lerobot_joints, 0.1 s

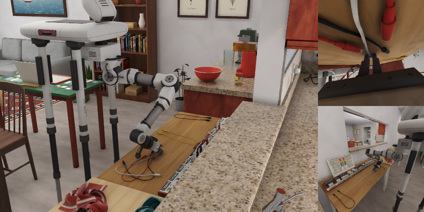R joints -10 90 127 111 -75 -105 -1, 595 -92 736, 19 73 -65, -97 25 -1, 10. Torso joints 634. Base. Camera 1321 -1523 1564, -43 84 -33, 89 45 -1
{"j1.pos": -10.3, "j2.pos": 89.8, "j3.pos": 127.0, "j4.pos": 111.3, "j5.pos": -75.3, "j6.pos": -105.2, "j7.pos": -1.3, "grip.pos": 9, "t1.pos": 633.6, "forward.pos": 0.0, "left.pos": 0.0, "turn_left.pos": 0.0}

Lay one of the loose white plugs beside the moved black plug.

{"j1.pos": -10.3, "j2.pos": 89.8, "j3.pos": 127.0, "j4.pos": 111.3, "j5.pos": -75.2, "j6.pos": -105.2, "j7.pos": -1.2, "grip.pos": 0, "t1.pos": 633.6, "forward.pos": 0.0, "left.pos": 0.0, "turn_left.pos": 0.0}
